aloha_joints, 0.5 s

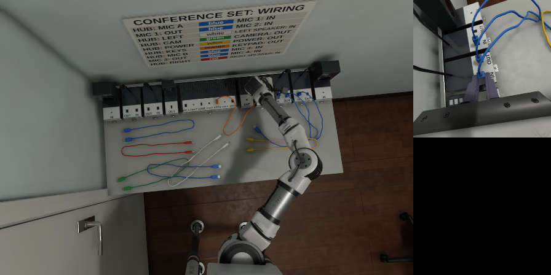R joints 39 101 -120 77 75 -79 125, 859 -187 72, 11 -56 -82, -99 -14 -4, 15. Torso joints 674. Base. Camera 489 109 1319, 13 1 -99, 4 -100 0
[0.685, 1.755, -2.096, 1.352, 1.314, -1.383, 2.180, 0.14, 0.674, 0.000, 0.000, 0.000]

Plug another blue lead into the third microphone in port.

[0.682, 1.731, -2.104, 1.341, 1.295, -1.373, 2.187, 0.00, 0.674, 0.000, 0.000, 0.000]
